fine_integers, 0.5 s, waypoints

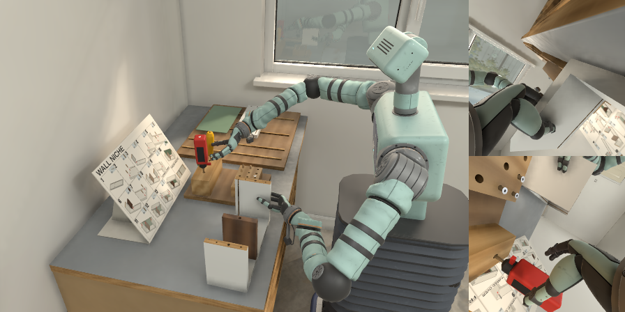R 642 -63 188, 91 25 -34, -27 96 -1, 75, tips 13 -5 105, 20 83 105, 6 83 105. L 442 63 98, 99 -4 13, 4 100 0, 11, tips 4 -23 103, 19 -47 105, 5 -47 106. Base. Camera 254 1094 912, 22 -82 -52, -97 -25 -2
64174,-6276,18792,-2655,19023,1696,7500,1278,-456,10469,2035,8341,10525,561,8265,10479,44160,6279,9799,294,14409,-370,1127,362,-2340,10314,1948,-4733,10526,516,-4721,10597,0,0,0

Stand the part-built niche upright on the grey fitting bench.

64143,-6287,18760,-2650,19026,1699,7481,1289,-454,10472,2026,8403,10544,549,8305,10465,43932,6349,9751,419,14349,-227,0,964,-6439,8015,1570,-2693,9456,362,-2591,9208,-9,12,1
